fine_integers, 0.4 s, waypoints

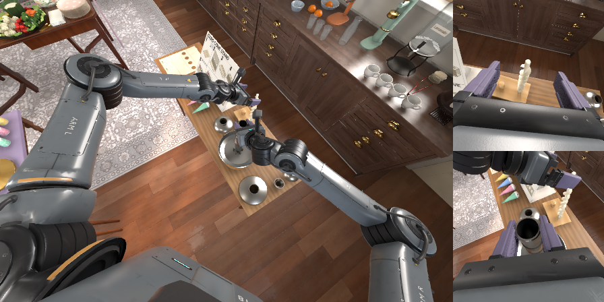R 536 104 1147, 62 53 -58, 65 -76 0, 39. L 726 136 1108, 70 -43 -58, -52 -85 0, 94. Head 25 69. Camera 211 23 1697, 33 15 -93, 42 -91 0
53631,10437,114687,-23841,-8763,-12321,3853,72589,13584,110791,24861,-7025,12886,9400,4344,11999

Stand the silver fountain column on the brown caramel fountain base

53650,10425,114478,-23850,-8766,-12304,2858,72626,13624,110811,24859,-7025,12893,9400,4342,11998
